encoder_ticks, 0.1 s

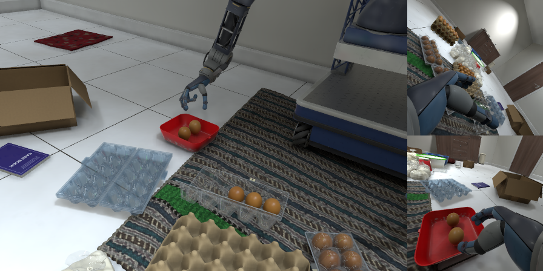R joints 77 91 -10 73 -83 -56 74, 419 -605 98, 44 43 -79, 71 -71 0, 51, tips 13 7 105, 20 71 105, 5 71 105, -9 34 55. L joints 34 95 10 111 -79 -84 76, 566 53 225, 11 -98 13, -98 -9 18, 81, tips 13 10 103, 18 -89 104, 3 -89 105, -11 -90 102. Torso joints 28. Camera 1249 -39 592, -72 -45 -52, -57 82 7
2922,3080,1940,2882,1107,1407,2892,51,13,7,105,20,71,105,5,71,105,-9,34,55,2439,3128,2161,3311,1153,1089,2914,81,13,10,103,18,-89,104,3,-89,105,-11,-90,102,28

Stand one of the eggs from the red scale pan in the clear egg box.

2912,3112,1950,2859,1123,1420,2882,51,13,7,105,20,71,105,5,71,105,-9,34,55,2438,3128,2161,3311,1153,1089,2914,81,13,10,103,18,-89,104,3,-89,105,-11,-90,102,28
